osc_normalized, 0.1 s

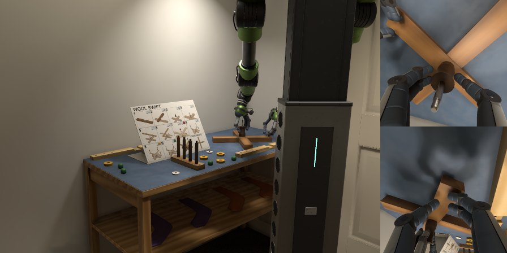R 645 -7 854, -1 42 -91, -87 -45 -20, 15, tips 0 -17 145, 12 16 147, -12 15 147. L 631 146 879, 11 -12 -99, -64 75 -17, 40, tips 0 29 145, 12 -28 147, -12 -28 147. Base. Camera -1453 491 1351, 98 -1 -21, -1 -100 0

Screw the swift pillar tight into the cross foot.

[0.000, 0.000, 0.000, 0.000, 0.000, 0.000, 0.66, 0.000, 0.000, 0.000, 0.000, 0.000, 0.000, 0.000, 0.000, 0.000, 0.001, -0.005, 0.001, -0.003, -0.001, 0.342, 0.36, 0.000, 0.000, 0.000, 0.000, 0.000, 0.000, 0.000, 0.000, 0.000, 0.000, 0.000, 0.000]
